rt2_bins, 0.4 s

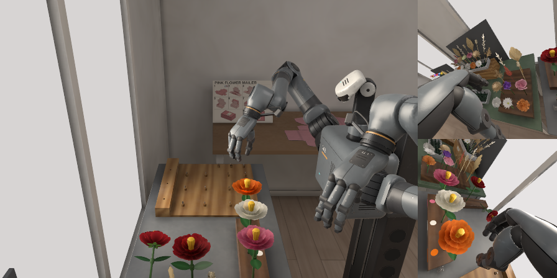R 437 -41 331, 0 -1 -100, 75 66 -1, 37, tips 17 20 124, 26 73 125, 6 73 125, -13 40 67. L 299 478 472, 1 0 -100, -82 -58 -1, 96, tips 17 13 122, 29 -106 123, 6 -107 125, -18 -107 121. Base. Camera 594 1067 910, -3 -91 -42, -100 4 -1

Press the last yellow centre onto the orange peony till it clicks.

0 129 200 118 127 128 179 170 128 130 128 128 127 128 128 127 128 128 128 127 128 128 128 128 128 128 0 128 128 128 128 128 128 128 128 128 128 128 128 128 128 128
